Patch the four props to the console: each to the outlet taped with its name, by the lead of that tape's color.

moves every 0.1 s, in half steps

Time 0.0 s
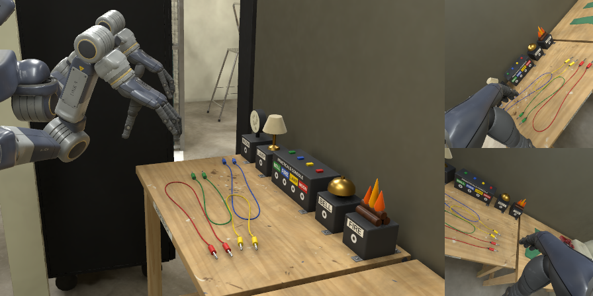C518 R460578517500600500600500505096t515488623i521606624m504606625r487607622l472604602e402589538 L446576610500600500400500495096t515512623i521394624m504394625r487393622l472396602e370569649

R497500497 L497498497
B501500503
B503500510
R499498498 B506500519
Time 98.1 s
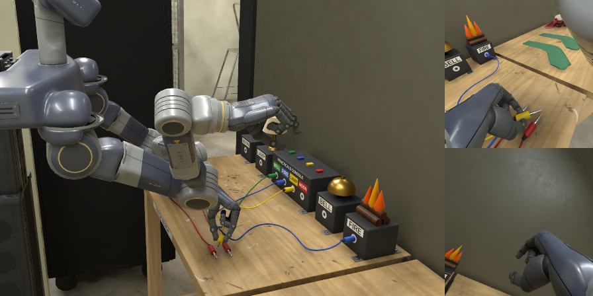C518 R534565477570570515568428515015t515526624i515568625m506544574r490540566l479539560e488607508 L500650528487587452402496520002t515466624i516441625m507456565r490459558l479459553e443622626

L420496549500532500500t502489497i502511497m500499498e443484562
L424500563500530500500t502487496i502512496r499499498e432480566
L425504566501530502500t502486495i502514495
L427504570501530502500t502485494i503515494m500500499r500498499
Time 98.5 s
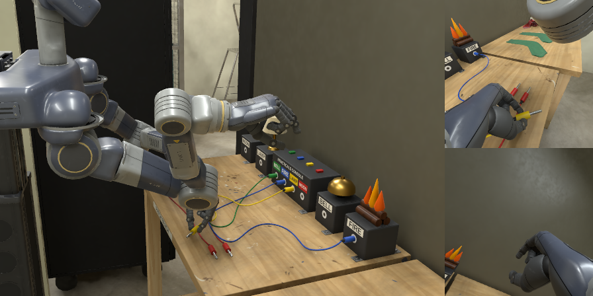C518 R534565477570570515568428515015t515526624i515568625m506544574r490540566l479539560e488607508 L483650541477587456409497542002t515465624i516441626m507455564r490458556l478459551e429618640

L429504571498528501500
L438502576498522501500t502485495
L447500583501518502500i501515495
L456498591501514502500e416464527
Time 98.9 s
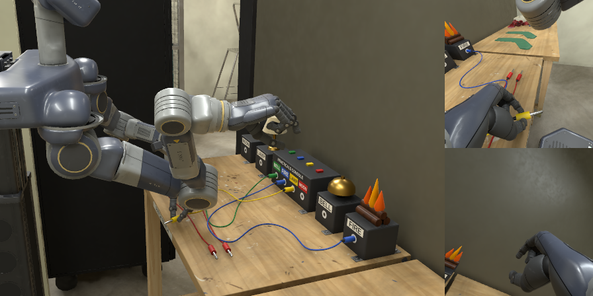C518 R534565477570570515568428515015t515526624i515568625m506544574r490540566l479539560e488607508 L470651558469587460418497557002t515465624i517441625m507455563r490457556l478459551e410612649

L464496594500510500500e415466519
L470494598500506500500
L475494598
L489492597501492502500
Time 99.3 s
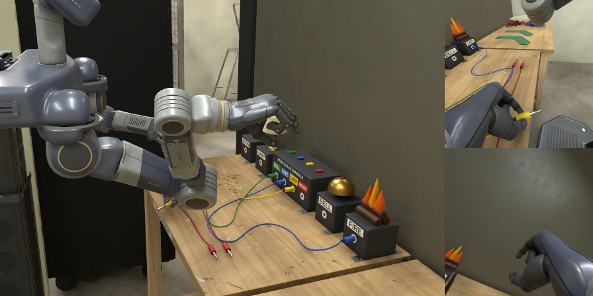C518 R534565477570570515568428515015t515526624i515568625m506544574r490540566l479539560e488607508 L463650579468587462420497560002t515465624i516441626m507455563r490457556l478459551e391606651

L507490592501482502500
L521488580501474502500t502487496i502513496e470486499
L533488567502470499500t501492498i501508498e481488501
L538486558502466499500t501494498i501507498e487490501
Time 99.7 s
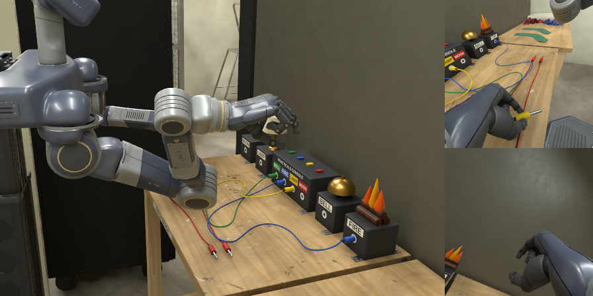C518 R534565477570570515568428515015t515526624i515568625m506544574r490540566l479539560e488607508 L467647596475587457411497545002t515465624i516441626m507455563r490457556l478459551e383604651

L537486554500464500500m500500501r500500501e494490500
L536488552500466500500
L537488554500466500500t501493498l500500501
L536488552502464499500
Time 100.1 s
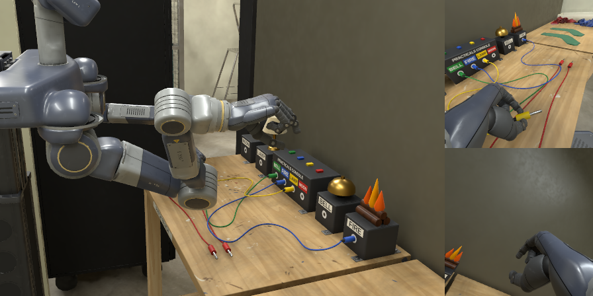C518 R534565477570570515568428515015t515526624i515568625m506544574r490540566l479539560e488607508 L476645608487586451402496521003t515466624i516441626m507455563r490457557l478459551e381602651

L535488551502464499500
L530488544500466500500
L526490539500466500500e498486505
L521494532502466499500e493484505
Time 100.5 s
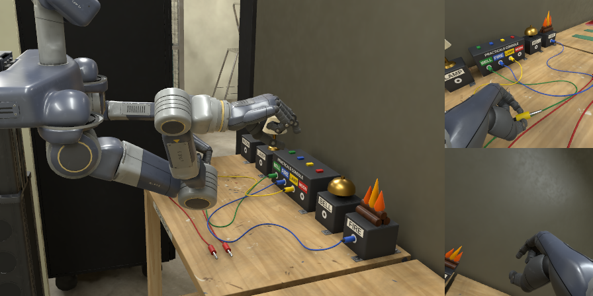C518 R534565477570570515568428515015t515526624i515568625m506544574r490540566l479539560e488607508 L484643619500586450400496494003t515466624i516441626m507455564r490457557l478459552e380600651

L517496526502466499500e493486503
L516496524500466500500e494488502
L513496523500464500500e496490501
L513496523500464500500e499490503
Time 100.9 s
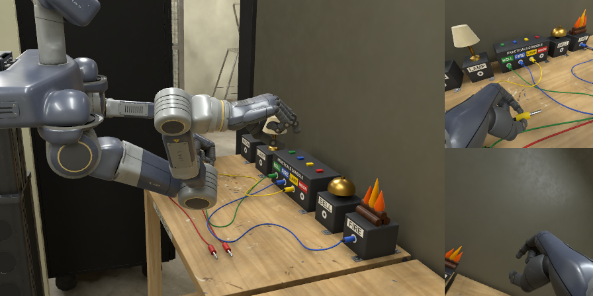C518 R534565477570570515568428515015t515526624i515568625m506544574r490540566l479539560e488607508 L488642625513587452405496468003t515466624i516441626m507455564r490457557l478459552e379597652

L514496520500466500500e503496503
L515496522502466499500e508498503
L515496522502466499500
L514494520500466500500
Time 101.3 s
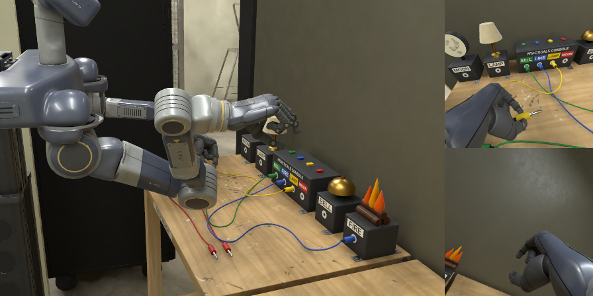C518 R534565477570570515568428515015t515526624i515568625m506544574r490540566l479539560e488607508 L492642630525587457416497445003t515466624i516441626m507455564r490457557l478459552e380597652

L514494520500464500500
L514496520500464500500
L515496522500464500500
L515496522500466500500
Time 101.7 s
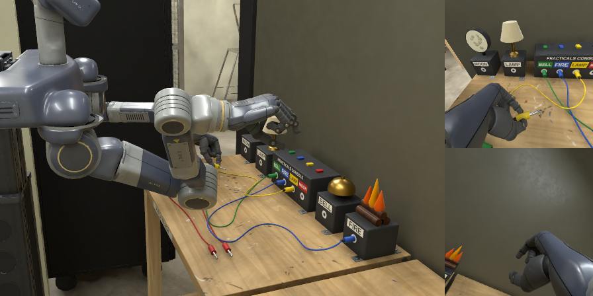C518 R534565477570570515568428515015t515526624i515568625m506544574r490540566l479539560e488607508 L496641635535587465434496425003t515466624i516441626m507455564r490457557l478459552e384603651

L515496522502466499500
L514496520502464499500e537518500
L514498518502464499500e539514502
L514498520502466499500
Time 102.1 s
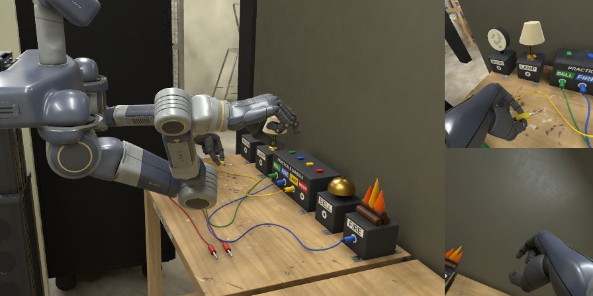C518 R534565477570570515568428515015t515526624i515568625m506544574r490540566l479539560e488607508 L500640641543587476456497410003t515466624i516441626m507455564r490457557l478459552e391607651

L514500518500466500500
L514502518500464500500
L514502518503464501500
L514502518503466501500e554504500
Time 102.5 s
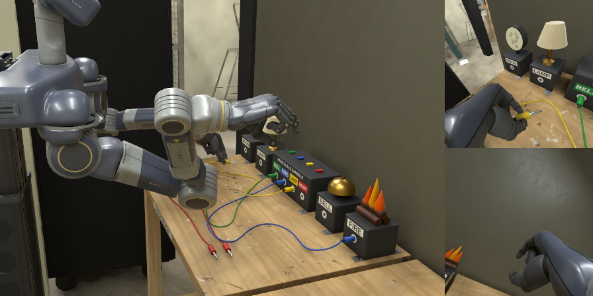C518 R534565477570570515568428515015t515526624i515568625m506544574r490540566l479539560e488607508 L504641646548587488481497402003t515466624i516441626m507455564r490457557l478459552e401611650

L514502518503466501500e553502498
L514502518503466501500e554502496
L513502516502466499500e553502494
L514502518502466499500
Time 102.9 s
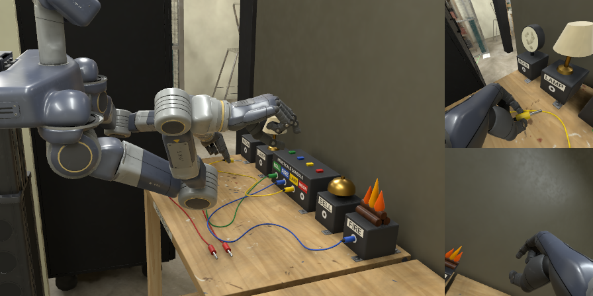C518 R534565477570570515568428515015t515526624i515568625m506544574r490540566l479539560e488607508 L507642651549587502506499400003t515466624i516441626m507455564r490457557l478459552e412611649

L516502519503466501500
L519506520503466501500
L523510521503468501500
L532520522502476499500
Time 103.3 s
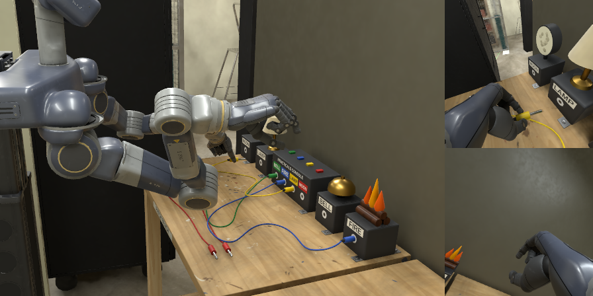C518 R534565477570570515568428515015t515526624i515568625m506544574r490540566l479539560e488607508 L512644656546587515531500405003t515466624i516441626m507455564r490457557l478459552e424612646

L540528520500484500500e550494484
L539530517t501492498r500501500e540492486
L532522511t501490498i501509497e530496488
L517512506t501489497i502511496r500500499l501500499e517498493
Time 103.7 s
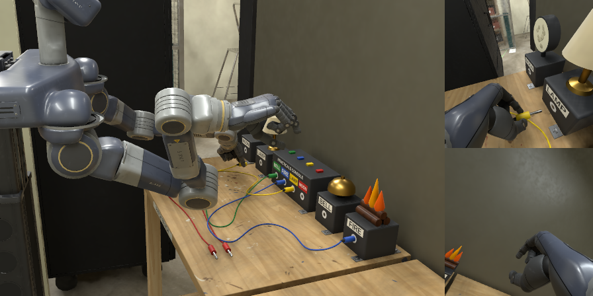C518 R534565477570570515568428515015t515526624i515568625m506544574r490540566l479539560e488607508 L520650660545588518538500408002t515466624i516441626m507455564r490458557l478459552e432611643

Lt501490497i501509497m500500499
Lt501493498i501507498
Lm499500500
L499498498502500499500m500500501l500500501
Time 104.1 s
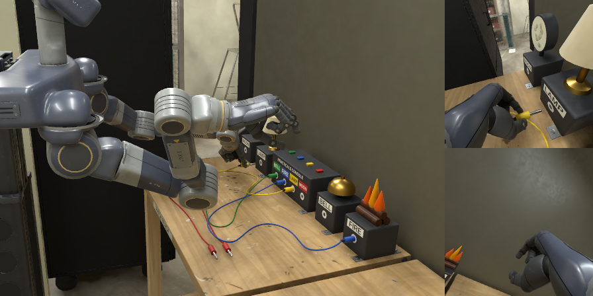C518 R534565477570570515568428515015t515526624i515568625m506544574r490540566l479539560e488607508 L521650661545587518538500407002t515466624i516441626m507455563r490457556l479459551e432611643

L507496501501500497500r500500501
L517496506500498496500
L520496507
L517496504501500497500
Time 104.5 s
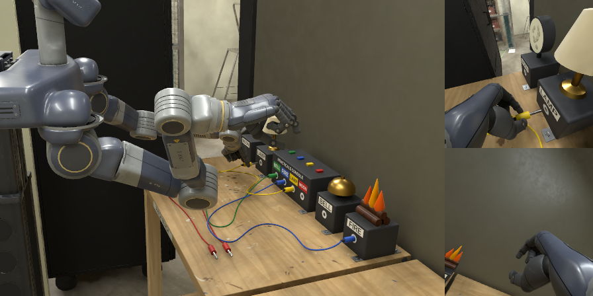C518 R534565477570570515568428515015t515526624i515568625m506544574r490540566l479539560e488607508 L524650662546586519539500408002t515466624i516441626m507455564r490457557l478459552e435610642

L512496504
L510498504
L512498504
L512498502
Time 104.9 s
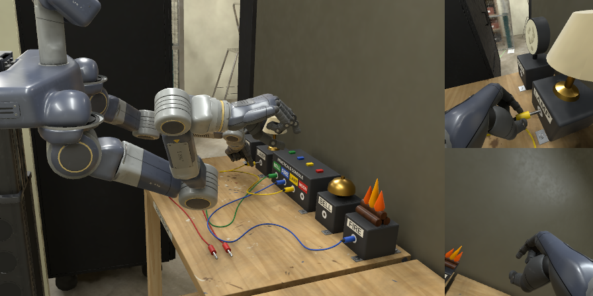C518 R534565477570570515568428515015t515526624i515568625m506544574r490540566l479539560e488607508 L527650663547586519539500408002t515466624i516441626m507455564r490457557l478459552e437609641

hold
L500498500
hold
hold
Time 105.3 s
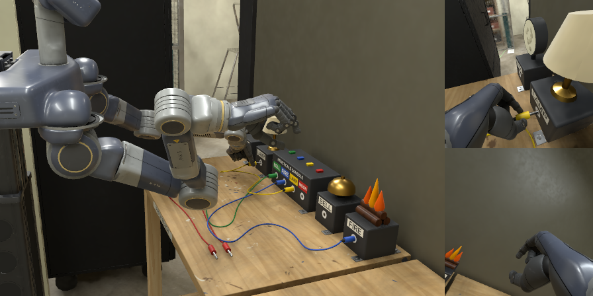C518 R534565477570570515568428515015t515526624i515568625m506544574r490540566l479539560e488607508 L528650663547586519539500408002t515465624i516441626m507455564r490457557l478459552e438609641

hold
Lt501492497i501509497
L502498499t502489496i502512496r500500499
L504498499t502488496l500500499
L506498500i502513496m500500499
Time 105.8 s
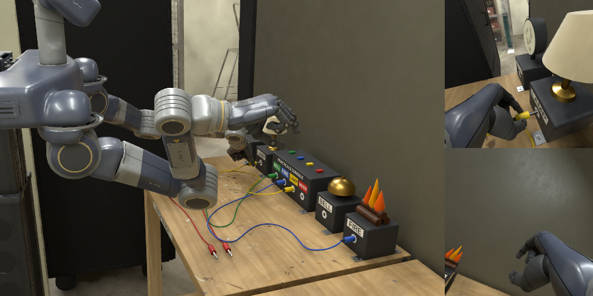C518 R534565477570570515568428515015t515526624i515568625m506544574r490540566l479539560e488607508 L529650663547586520539500408002t515465624i516441626m507455564r490457557l478459552e438609641

L506496500t502485495i502515494
L509496501t503482494i503518493
L509498501t504480493i504521492
L509498501t504478491i504523490
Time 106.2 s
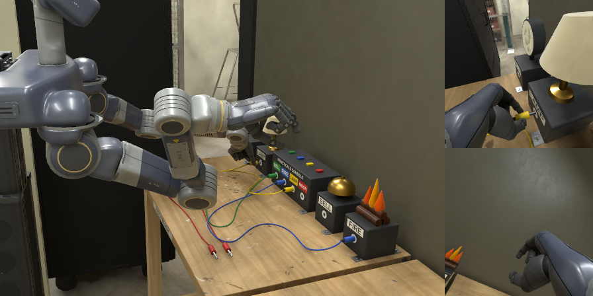C518 R534565477570570515568428515015t515526624i515568625m506544574r490540566l479539560e488607508 L530650664547586520539500408001t515464624i517441626m507455563r490457556l478459551e439608640

Lt505475490i505525489
Lt504475489i503527487
Lr500499499
Lt504477491i504523490
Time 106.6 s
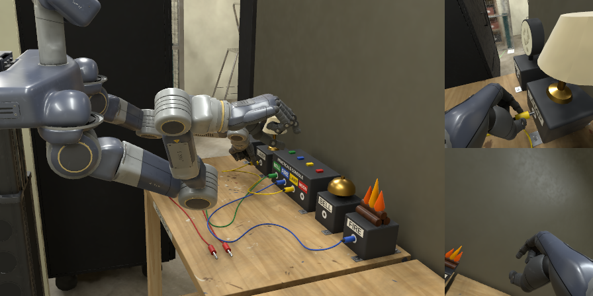C518 R534565477570570515568428515015t515526624i515568625m506544574r490540566l479539560e488607508 L530649664547586520539500408001t514464624i516441626m507455563r490457556l478459551e440608640

Lt503482494i503518493
Lt501494498i500506498r500501500
L501498497t500501500i498500500
L499500496t500502500i500498500
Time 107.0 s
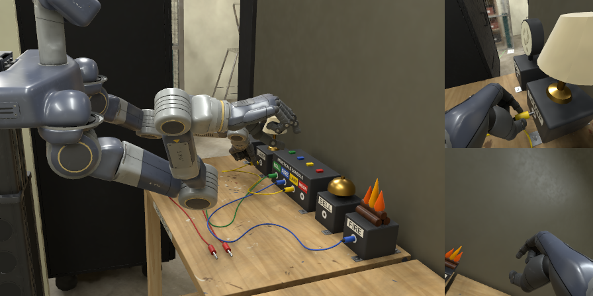C518 R534565477570570515568428515015t515526624i515568625m506544574r490540566l479539560e488607508 L531649664547586520539500408003t514466624i515439626m507455563r490457556l478459551e440608640

L495500498t501503500i500497500
L485502495t500504500i499497500
L477504492i499497500
L476504493t500502500m500501503r500501502l500501502e486502508
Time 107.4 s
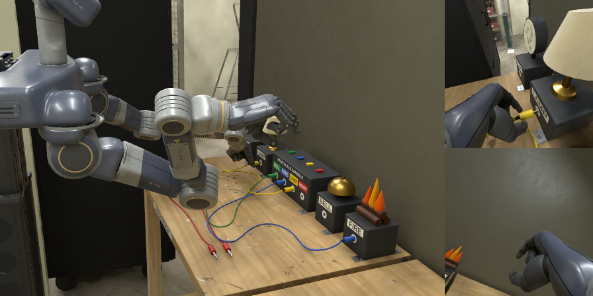C518 R534565477570570515568428515015t515526624i515568625m506544574r490540566l479539560e488607508 L528650663547586519539500408009t514469624i515436626m507455563r490458556l478459551e438610641

L478502494m500500504r500502506l500501503
L486500497t501501500m500503506l501503504
Lm499500507l501501505
Lm499500504r500500502
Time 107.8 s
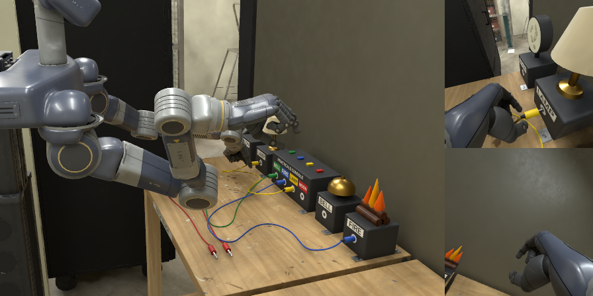C518 R534565477570570515568428515015t515526624i515568625m506544574r490540566l479539560e488607508 L525651662547586520539500408009t515470624i515435626m506457570r490460562l478461556e435610642

Lm499499504r500500502l500500503
Lt500497500i501507499m500500504r500500504l500500503
hold
Lt500497501i501507500
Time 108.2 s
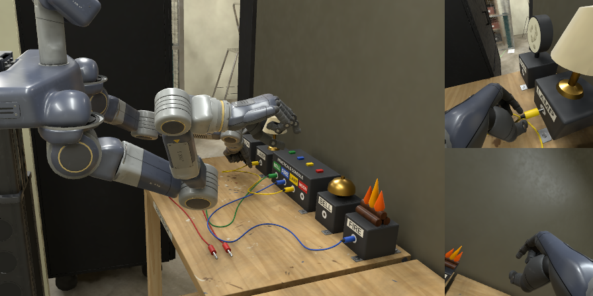C518 R534565477570570515568428515015t515526624i515568625m506544574r490540566l479539560e488607508 L525651662547586520539500408004t515468624i516441625m506457574r490460566l478461560e435610642

Lt500497500i501505500
Lt500497500i501504500
Lt500495500i501506500
hold
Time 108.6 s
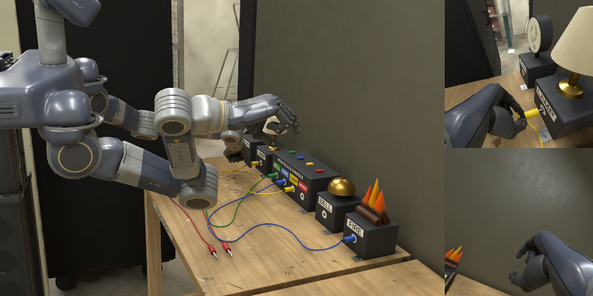C518 R534565477570570515568428515015t515526624i515568625m506544574r490540566l479539560e488607508 L525651662547586520539500408000t515465625i517445626m506457575r490460566l478461560e435610642

Lt500496500i499500500
Lt500495499i501507498m500500499
Lt501490497i502512496m500500497r500500497l501500498
Lt501491497i502510497
